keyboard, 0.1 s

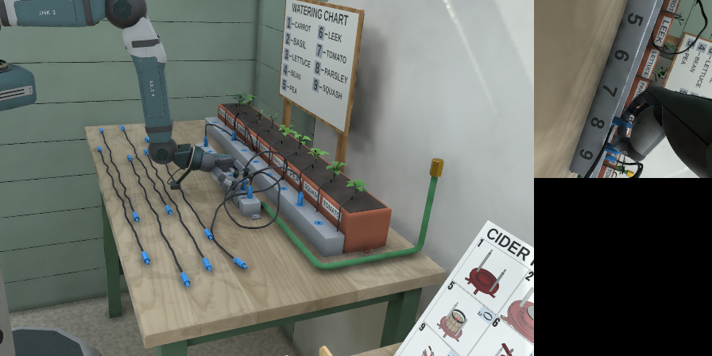R -20 555 1248, 78 41 -48, 56 -11 82, 4, tips 15 33 106, 18 60 108, 6 45 62. Base. Camera 1427, 2 39 92, 100 -6 0

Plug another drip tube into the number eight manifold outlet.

> a4 r10 w3 z8 thumb 1 -1 1 index 0 1 0 middle 0 0 3
